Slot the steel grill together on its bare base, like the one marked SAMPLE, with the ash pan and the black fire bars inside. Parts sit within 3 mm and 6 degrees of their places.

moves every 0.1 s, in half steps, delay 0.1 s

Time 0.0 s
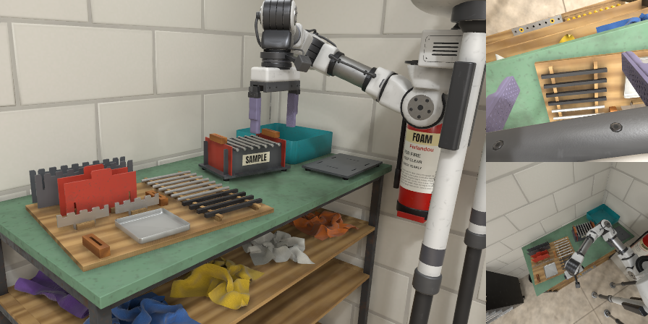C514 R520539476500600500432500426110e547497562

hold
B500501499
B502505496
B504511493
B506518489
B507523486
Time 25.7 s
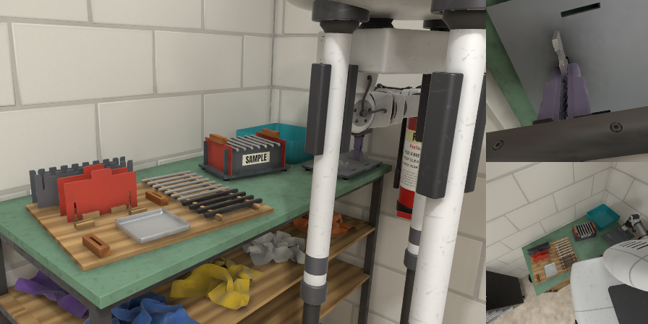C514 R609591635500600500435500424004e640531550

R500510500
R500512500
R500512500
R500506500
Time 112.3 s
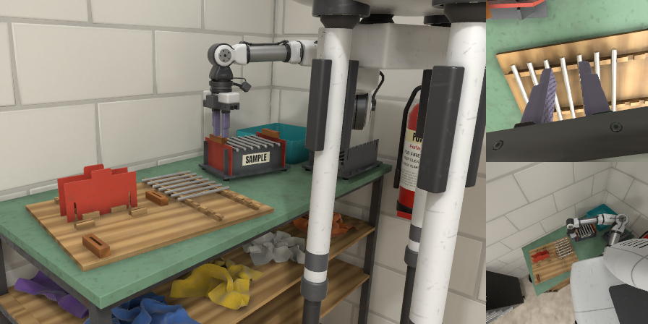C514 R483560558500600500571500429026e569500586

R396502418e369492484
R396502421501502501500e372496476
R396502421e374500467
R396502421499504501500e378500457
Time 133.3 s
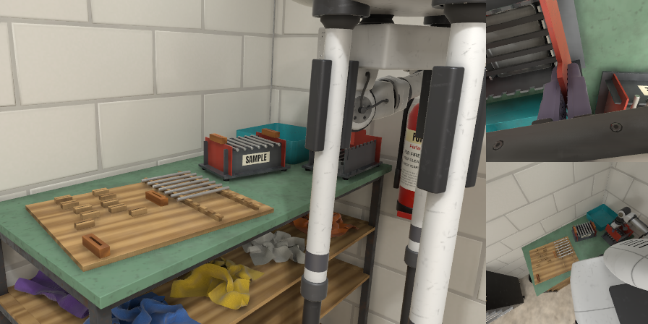C514 R576554603500600500435500424004e642509542

hold
hold
R499504501
R500512500
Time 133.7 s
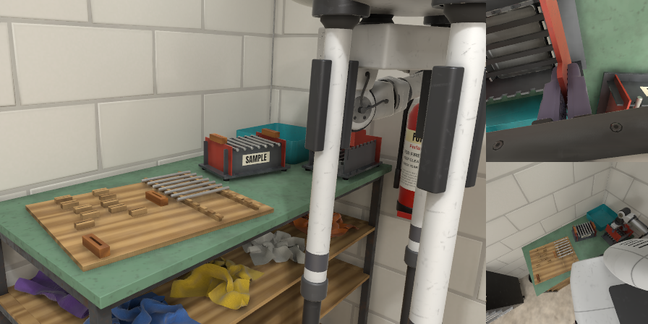C514 R576554603499600500435500424004e642509542

R500522500
R501528499
R500534500
R499538499
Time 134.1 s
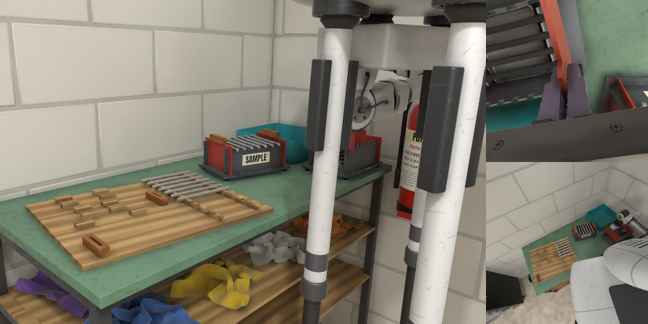C514 R576560603499600500435500424004e643511542

R499534499e503514500
R500528500e503506497
R501520499e503506497
R500518500
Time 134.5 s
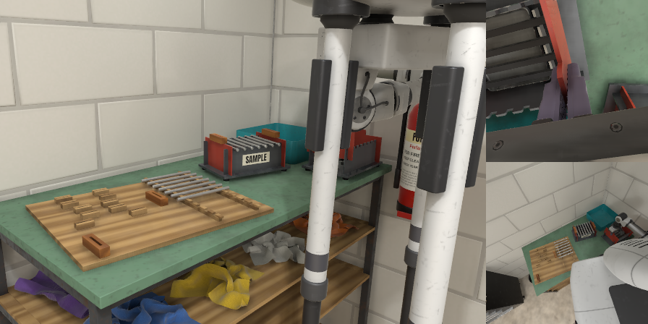C514 R576567603499600500435500424004e643515542

R500522500
R500530500
R500534500
R499532499
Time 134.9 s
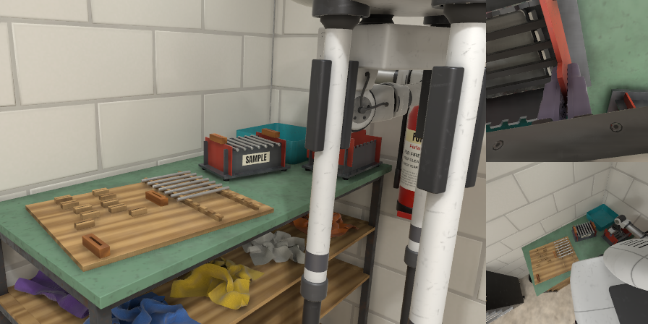C514 R576574603499600500435500424004e644519542

R499526499
R500518500
R500508500
hold
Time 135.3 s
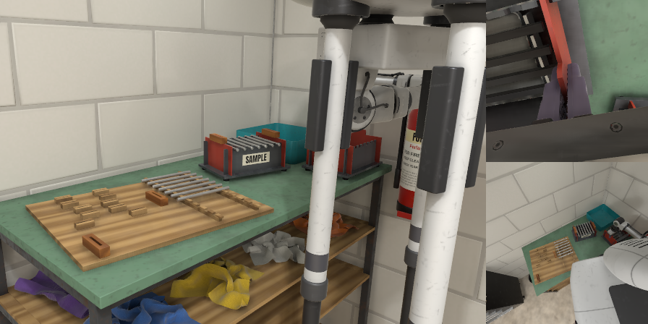C514 R576578603499600500435500424004e644521542

hold
R500496500
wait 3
R500500500500500500512
hold
hold
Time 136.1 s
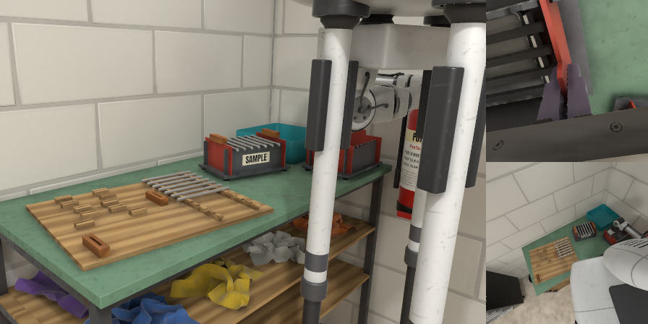C514 R576578603499600500435500424007e644521542

hold
R500490500
R501466499
R497440497500498500510
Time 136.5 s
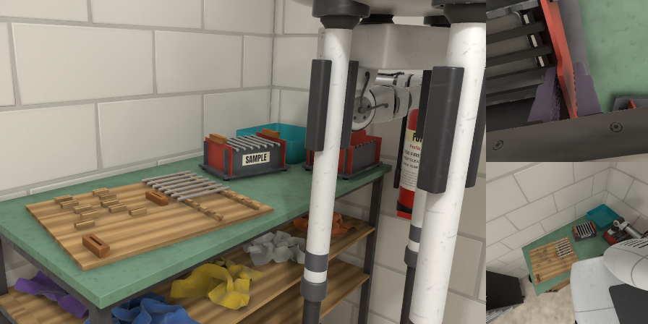C514 R576577603499600500435500424016e644521542

R483420495500494500500e492456506
R456424486500486500500
R420450474500472500500
R390478465500462500500e458482562
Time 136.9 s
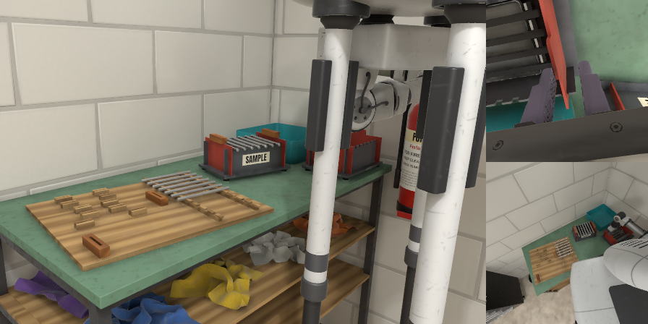C514 R570562601499600500440500420026e642514544

R377492461500456500500e447486574
R374496459500456500500e437486578
R374498459500456500500e429492581
R376498460500458500500e419488580
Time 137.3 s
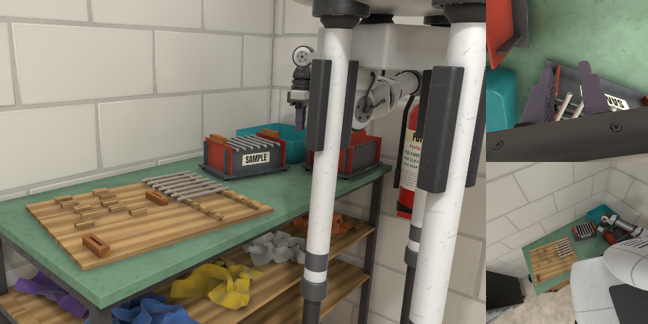C514 R546560593500600500467500406026e632511558

R376500460500456500500e409492579
R376500460499456501500e402494575
R376500460499456501500e393496570
R377500461500458500500e386494563
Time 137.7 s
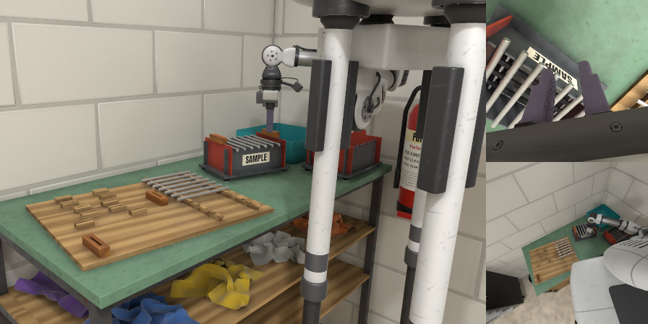C514 R520560584500600500498500400026e613509574

R377500461500458500500e380496555
R374500462500456503500e375496545
R374500462500456503500e374496535
R380510461500458500500
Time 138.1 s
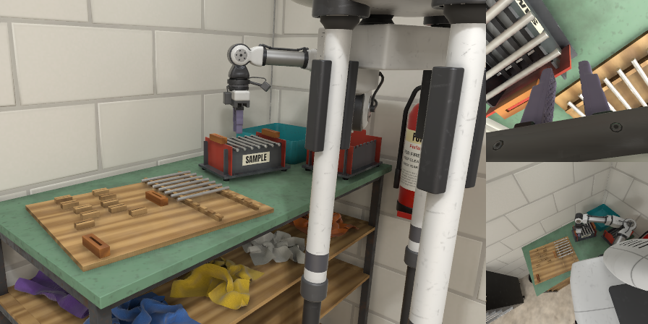C514 R492560575500600500532500405026e582507587

R388536464500462500500
R397564466501464501500
R404580470500466503500e403542507
R414580474500470503500e409538500
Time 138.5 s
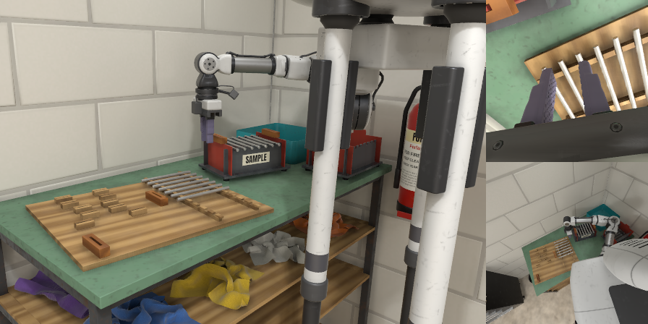C514 R473569568500600500553500415026e563511589

R430568478500476500500
R451548485501482501500
R476526494
hold
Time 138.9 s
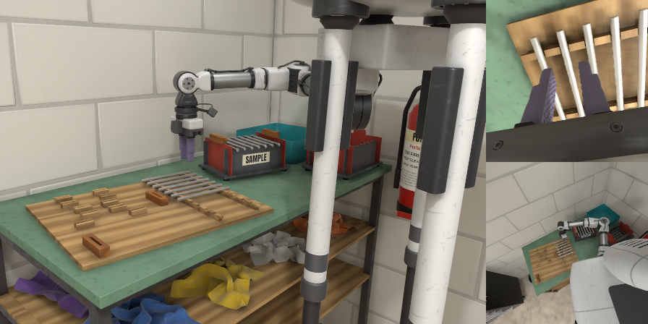C514 R460581564500600500566500425026e547518589

hold
hold
R494518495
R490536490
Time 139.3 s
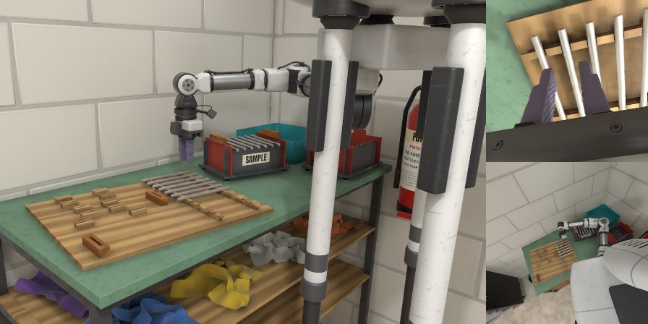C514 R459583563500600500566501425026e547520589

R490548490
R494548495e490518499
R497540497
R499528499
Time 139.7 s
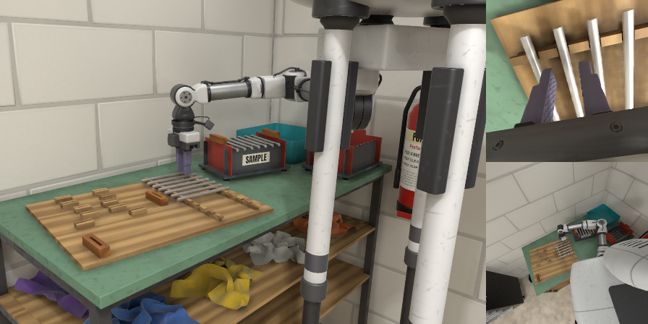C514 R458592562500600500566500425026e544524589

R500514500
R500506500
hold
R500500500
R501500501500500500474
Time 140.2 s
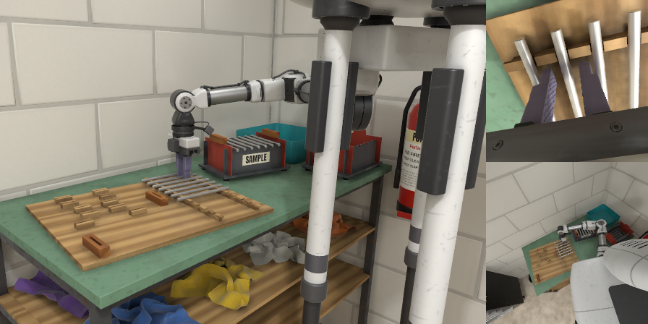C514 R458594562500600500566500425026e544525589

hold
R500500500
hold
hold
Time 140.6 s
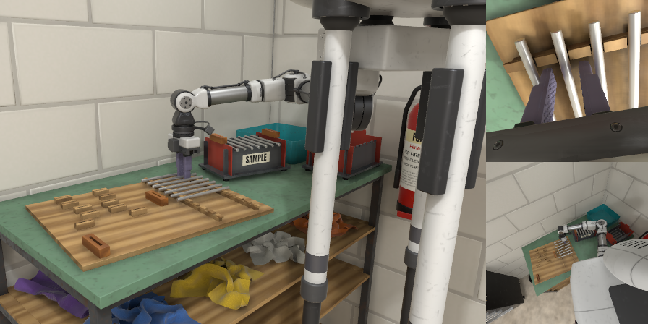C514 R458594562500600500566500425022e544525589

hold
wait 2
R500496500
R500480500
R501460501
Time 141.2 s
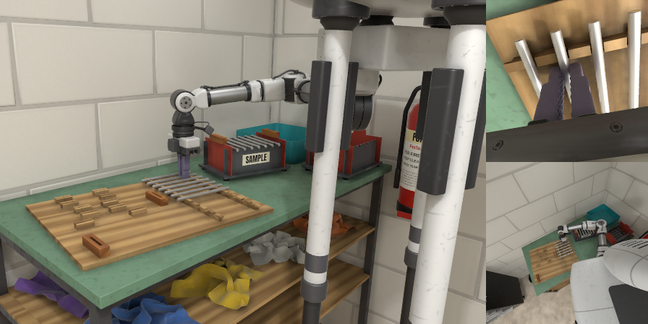C514 R458594562500600500566500425009e544525589

R506444503
R513436504499502499500e516466501
R529420513499508499500e534452502
R546404521500512500500
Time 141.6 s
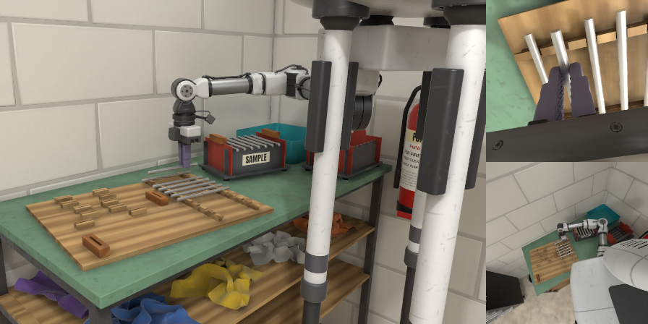C514 R460582563500600500565500424009e548518589

R565396528500516500500
R575402532500518500500
R593432541500524500500e600466495
R609466547500530500500e620482492
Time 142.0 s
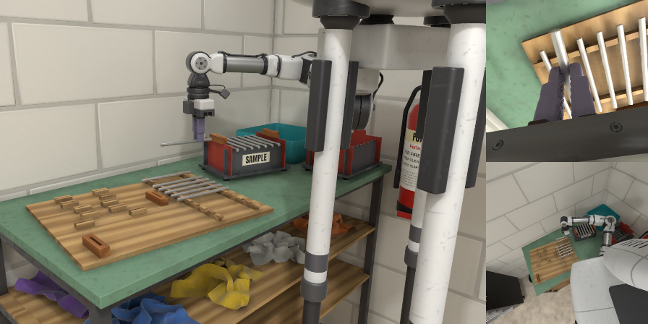C514 R473562569499600500556501417009e564509589

R622490551499532499500e630494485
R623498553499532499500e629500476
R623500553499532499500e626504468
R623500553500532500500e620508459
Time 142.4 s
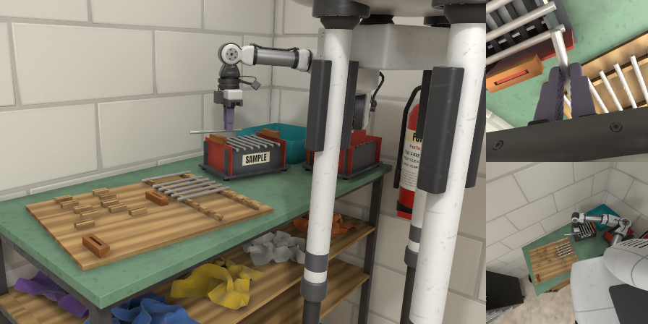C514 R497560580500600500536500407009e591509585

R623500553500532500500e617510451
R621500553500532500500e609512446
R621500553499532499500e599510442
R621500553499532499500e587508439
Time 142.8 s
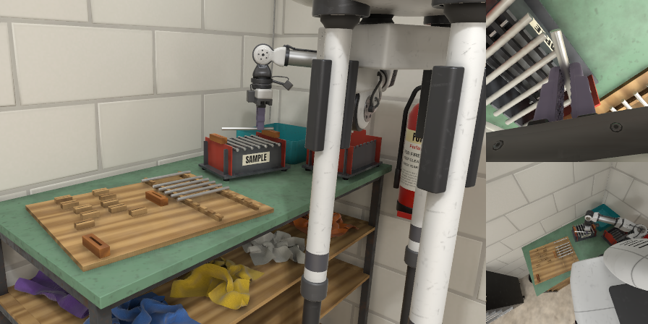C514 R522560591499600500514500401009e614511574

R622500554500532500500e583510435
R623500553501532499500e574510435
R622498551501530499500e565508437
R621500553501530499500e552504442
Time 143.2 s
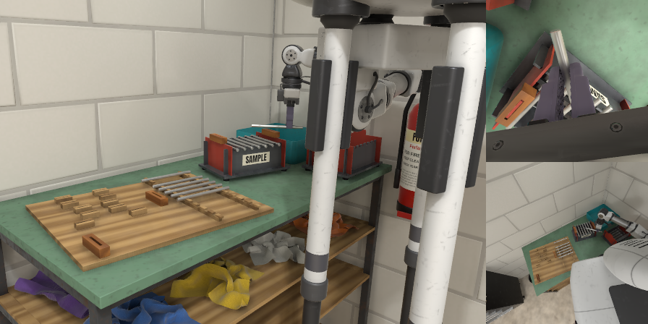C514 R544560601499600500494500400009e626513564

R622502554500532500500e546508445
R622502554500532500500e538506451
R621504553500532500500e531508458
R621508553501532499500e524508465
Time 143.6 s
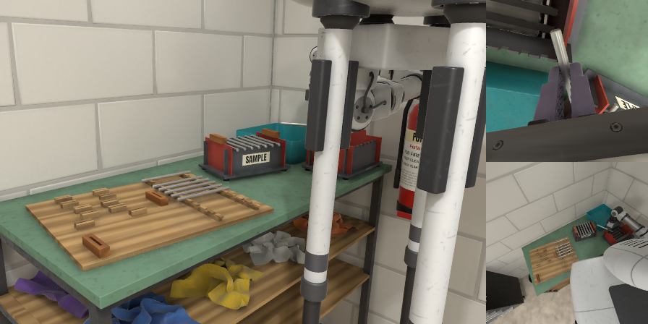C514 R571560613499600500469500405009e638515551

R621510553501532499500e520506470
R622510554500530500500e514508480
R621508553500530500500e508506488
R618510550501530499500e504506496
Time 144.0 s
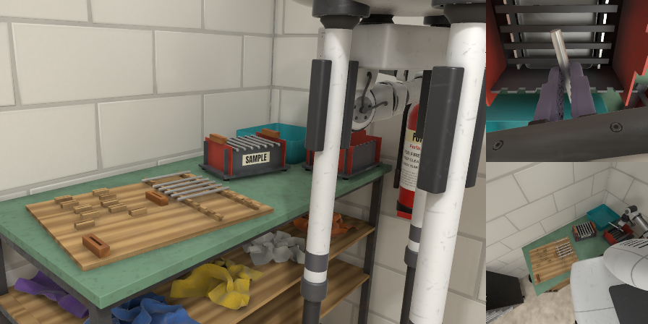C514 R596562625499600499449499414009e641516546

R599514544501526499500e501506499
R570522533501520499500e499510504
R536534520501510499500e500518503
R512544508e501520501
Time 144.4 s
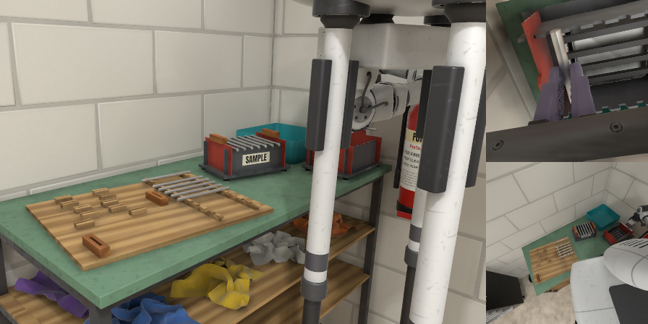C514 R614565632500600500436499423009e641518546

R499532501
hold
hold
hold
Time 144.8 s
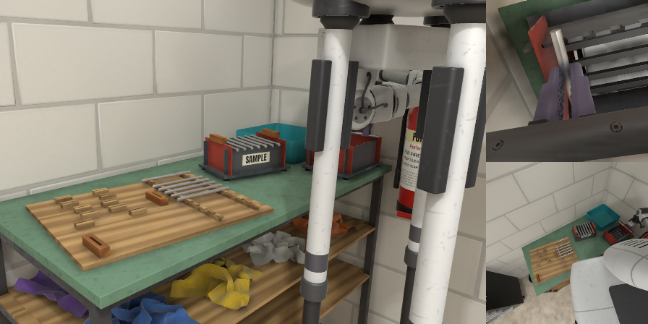C514 R615571633500600500435500424009e641520547

R500506500
R500514500
R501518499
R500516500
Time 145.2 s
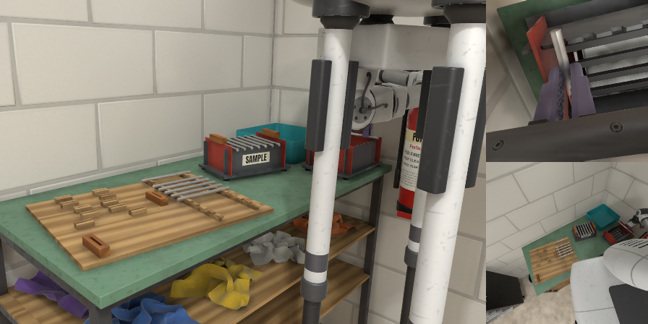C514 R615573633500600500435500424009e641521547

R500516500
R500514500
R500508500
hold
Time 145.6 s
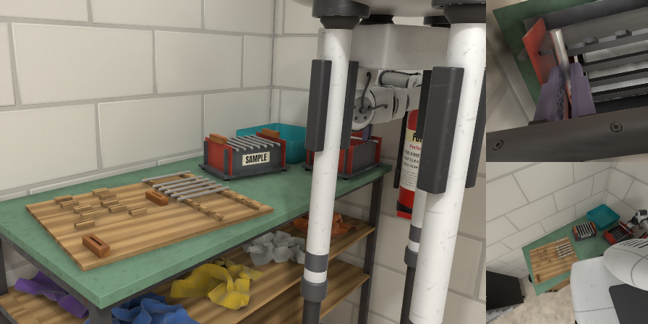C514 R615576633500600500435500424009e641523546

hold
hold
R500502500500500500510
R500502500500500500507
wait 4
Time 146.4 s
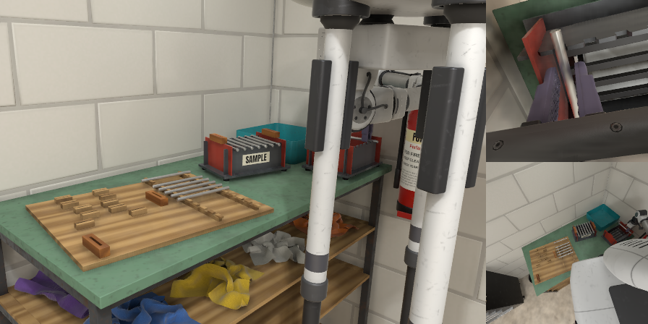C514 R615576633500600500435500424016e642523546

R500494500
R500472500
R497444500500500500510
R490422496500498500500e494458503
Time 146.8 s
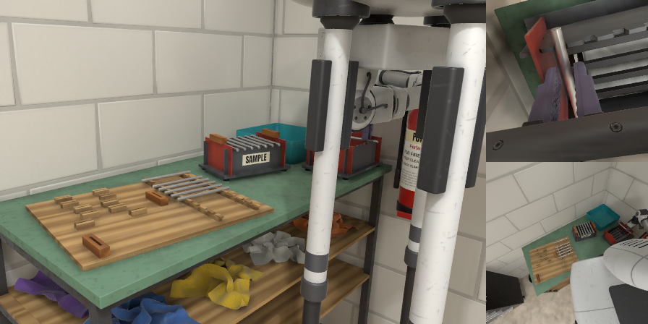C514 R615571633500600500435500424016e641521547

R474420489500494500500e494454500
R437448477500484500500e497470497
R400484464500476500500e497492503
R383504456499470501500e496502507
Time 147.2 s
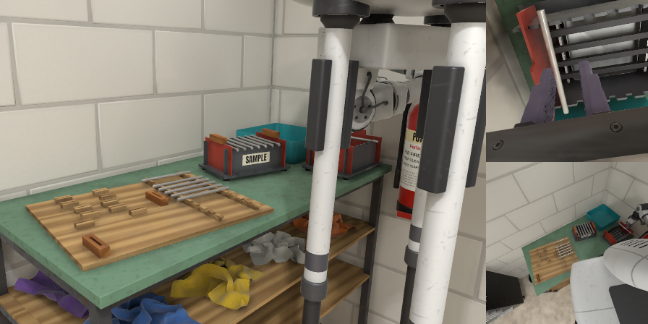C514 R606560630500600500441501419026e641515546

R378504454499468501500e491502516
R378502454500470500500e486496520
R378500454500470500500
R378498454499470501500
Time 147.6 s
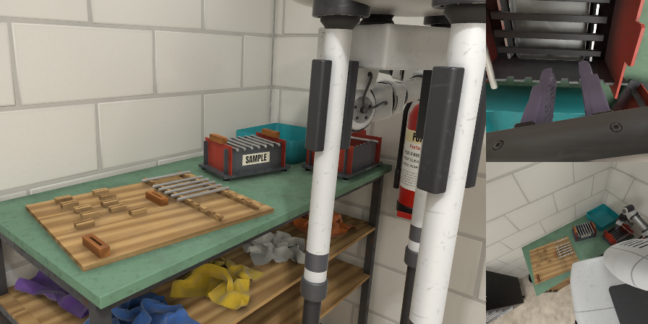C514 R579560619501600501462501407026e638514551

R378498454499468501500e466496545
R378500454499470501500e459490549
R378500454500470500500e452490554
R380500456500470500500e445494558
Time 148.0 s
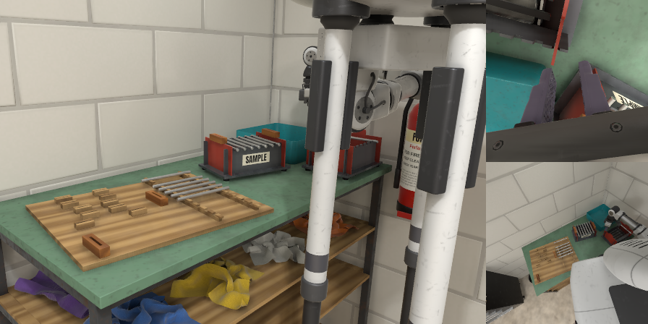C514 R557560610500600500480500402026e632514558

R380500456499468501500e438494560
R380500456499470501500e433494560
R380500456499470501500e424494560
R378500454500470500500e414492559
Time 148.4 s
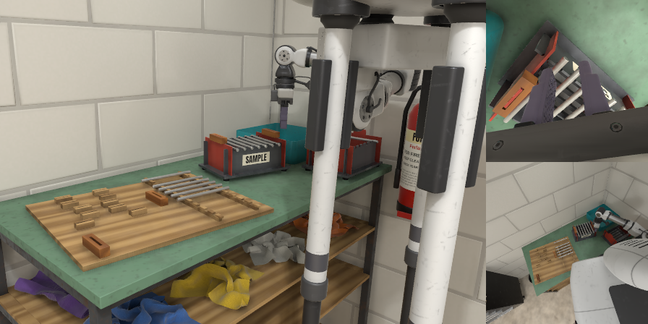C514 R533560601500600500502500400026e620512570

R378500454501470501500e407492555
R378500454501470501500e400494551
R380500456499470501500e395498547
R380500456499468501500e388496540
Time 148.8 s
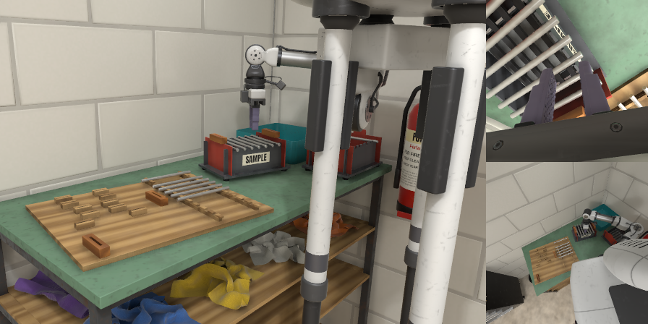C514 R508560591500600500523500403026e601510581

R380500456500470500500e384496533
R380500456500470500500e381494525
R381506454500470500500e382500518
R388530458500472503500e389512511
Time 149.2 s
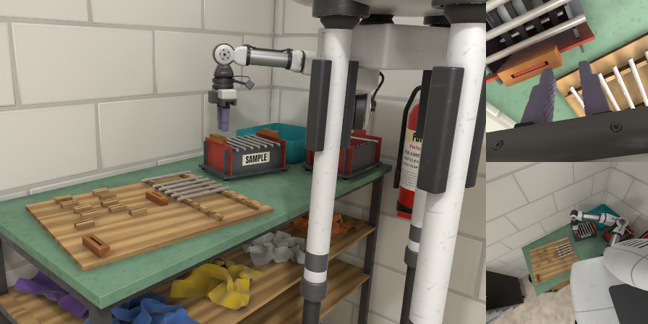C514 R483560582501600500544499410026e577509588

R398558462500474503500
R408578466499476501500
R414582469500478500500
R428572474501482501500e426534494
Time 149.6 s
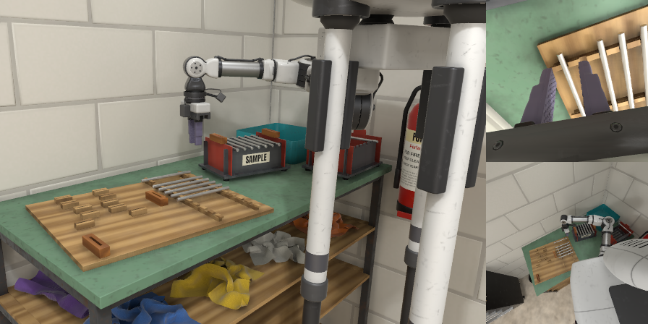C514 R463572573500600499560499420026e555515589

R447554480501486501500
R473528491500492503500
R491510497
hold
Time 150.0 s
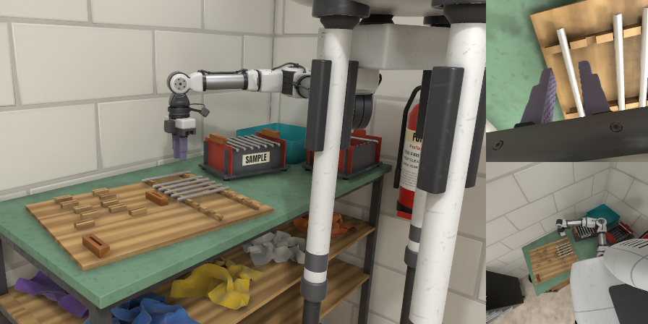C514 R454582570500600500566500425026e543520588

hold
R496518496
R491536492
R491550492
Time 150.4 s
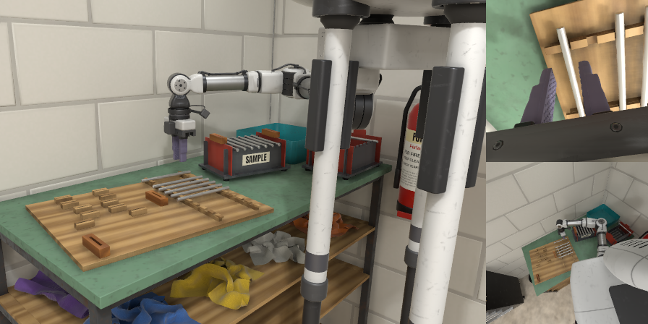C514 R453584569499600500566500425026e543521588

R493548496
R497540497
R499528499e494508500
R500516500
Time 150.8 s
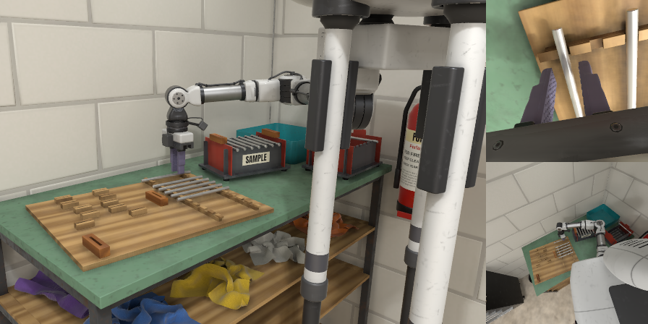C514 R452593568500600499566500425026e541527588

hold
hold
hold
R500500500500500500474
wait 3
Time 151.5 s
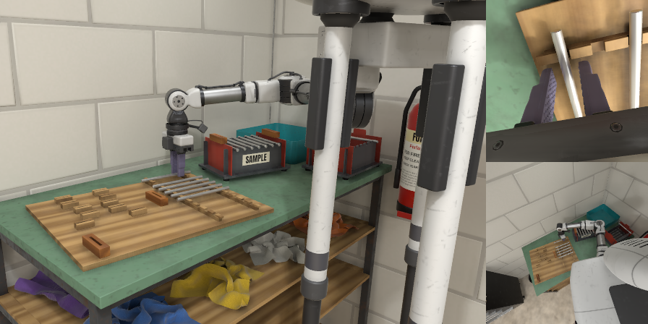C514 R452594568500600500566500425026e541527588

hold
hold
hold
hold
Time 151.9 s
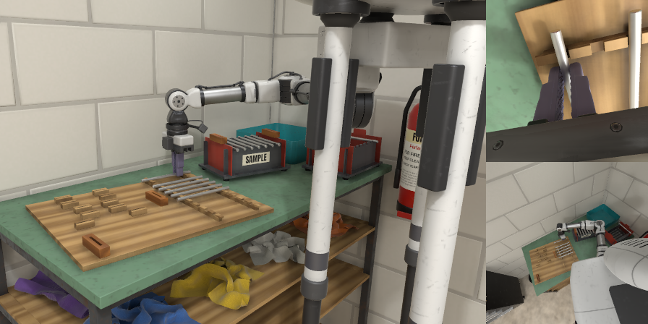C514 R452594568500600500566500425009e541527588

R500496500
R500480500
R501460501
R504446501
R513440504500502500500
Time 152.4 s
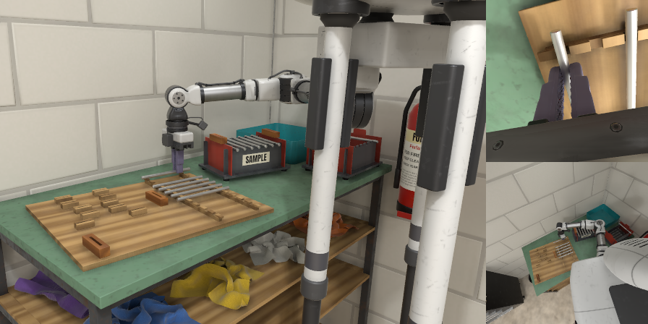C514 R452589568499600500566500425009e542524588

R530424506500510500500e530458503
R550408511500516500500e548446504
R564398514500520500500e561442502
R575402516499522499500e574448501
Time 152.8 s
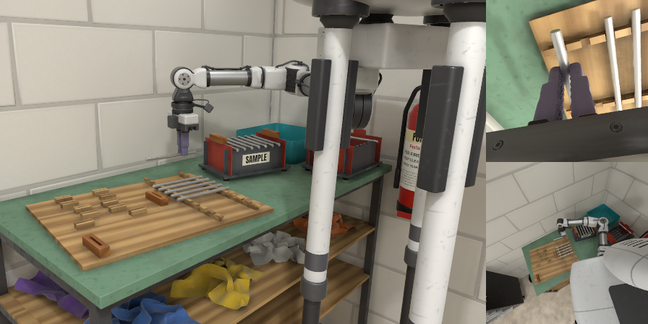C514 R460573570499600500560501420009e551514589

R593430521499528499500e593462500
R613460526499534499500e615480498
R624484529499538499500e628490492
R627496529500538500500e632494482
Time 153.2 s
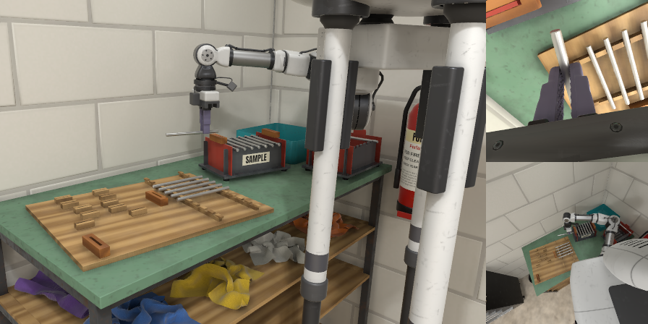C514 R479560575499600500542500409009e573509588

R627500529500538500500
R628500527499538499500
R627500529499538499500e626504454
R627500529500538500500e621506444
